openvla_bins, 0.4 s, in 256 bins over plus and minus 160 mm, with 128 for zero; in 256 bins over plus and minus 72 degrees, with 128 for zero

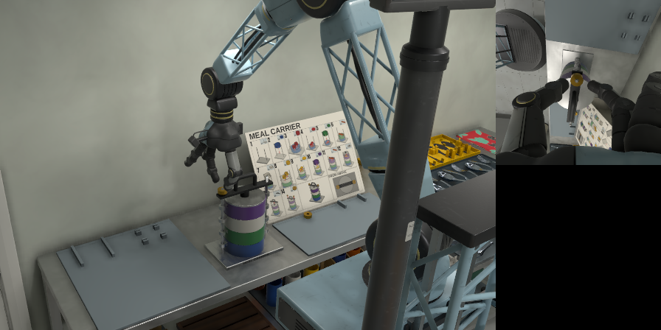R -71 38 1515, -2 89 45, -61 -37 70, 34, tips 0 -30 176, 30 122 160, 0 27 178, -30 124 157. Base. Camera 972, 2 -89 -45

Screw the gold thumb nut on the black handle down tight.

127 138 132 129 91 109 57 128 128 128 128 128 128 128 128 128 128 128 128 128 128 128
